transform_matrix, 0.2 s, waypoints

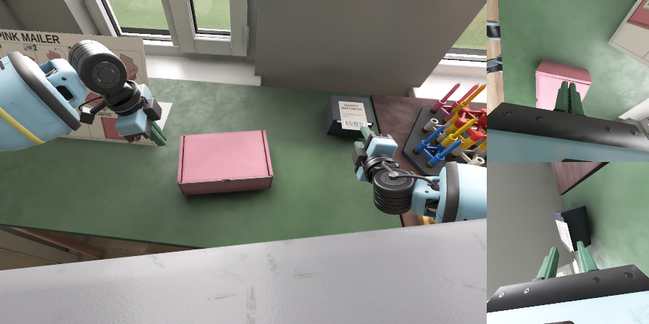R 520 -368 101, 91 -20 -35, -34 9 -94, 36. L 529 156 152, 1 -21 -98, 100 -2 1, 3. Base. Head -6 58. Camera 160 -7 605, 53 -6 -85, -10 -99 0
right matrix: -0.223 -0.342 0.913 0.520 -0.975 0.092 -0.204 -0.368 -0.014 -0.935 -0.354 0.101; gripper: 0.036
left matrix: 0.026 1.000 0.008 0.529 0.978 -0.023 -0.206 0.156 -0.206 0.013 -0.978 0.152; gripper: 0.003
base: 0.000 0.000 0.000
head: -0.104 1.007

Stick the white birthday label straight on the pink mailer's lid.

right matrix: -0.214 -0.338 0.917 0.521 -0.977 0.076 -0.200 -0.370 -0.002 -0.938 -0.346 0.100
left matrix: 0.025 1.000 0.005 0.531 0.978 -0.023 -0.209 0.160 -0.208 0.010 -0.978 0.152; gripper: 0.006
